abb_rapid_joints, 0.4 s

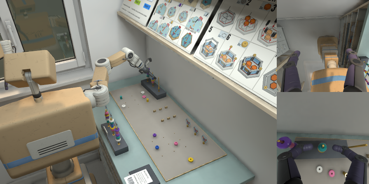R joints 95 16 84 63 56 7 8, 372 -775 137, 0 -64 -76, -100 1 0, 49, tips 0 -33 131, 0 32 131. L joints 157 -8 -143 78 -35 75 -88, 398 98 320, 0 0 -100, 0 -100 0, 126, tips 0 75 146, 0 -74 147. Torso joints 474. Base. Camera -953 -87 1001, 77 -32 -56, -42 -91 -5
T_ROB_R: MoveAbsJ [94.5,16.1,84.0,63.4,56.1,6.8,8.2], vmax, fine, tool0;
T_ROB_R: g_MoveTo 48.6;
T_ROB_R: Set_thumb [0.0,-33.4,131.4];
T_ROB_R: Set_index [0.0,31.8,130.6];
T_ROB_L: MoveAbsJ [157.1,-8.1,-143.5,77.5,-35.3,75.4,-87.9], vmax, fine, tool0;
T_ROB_L: g_MoveTo 126.1;
T_ROB_L: Set_thumb [0.0,74.6,146.0];
T_ROB_L: Set_index [0.0,-74.1,146.5];
Set_torso [473.8];
Set_base [0.0,0.0,0.0];

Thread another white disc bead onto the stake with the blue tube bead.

T_ROB_R: MoveAbsJ [94.2,8.3,81.1,75.7,59.5,2.1,2.4], vmax, fine, tool0;
T_ROB_R: g_MoveTo 47.8;
T_ROB_R: Set_thumb [0.0,-32.4,130.4];
T_ROB_R: Set_index [0.0,32.3,130.6];
